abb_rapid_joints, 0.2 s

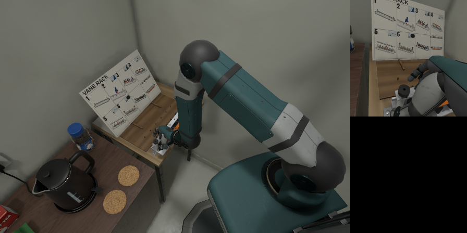R joints -30 63 123 -57 39, 462 275 84, 8 49 -87, 100 0 9, 44, tips 15 6 124, 15 87 126, 6 44 74. Torso joints 822. Base. Camera -9 342 878, 59 -20 -79, -32 -95 0
MoveAbsJ [-30.5,63.5,123.1,-56.8,39.4], vmax, fine, tool0;
g_MoveTo 43.9;
Set_thumb [15.2,6.3,124.3];
Set_index [14.9,86.8,125.5];
Set_middle [6.3,43.5,74.1];
Set_torso [822.5];
Set_base [0.0,0.0,0.0];

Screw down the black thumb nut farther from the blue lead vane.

MoveAbsJ [-30.8,61.6,123.1,-52.4,32.2], vmax, fine, tool0;
g_MoveTo 43.7;
Set_thumb [15.2,6.9,124.1];
Set_index [14.9,87.0,125.5];
Set_middle [6.3,43.5,74.2];
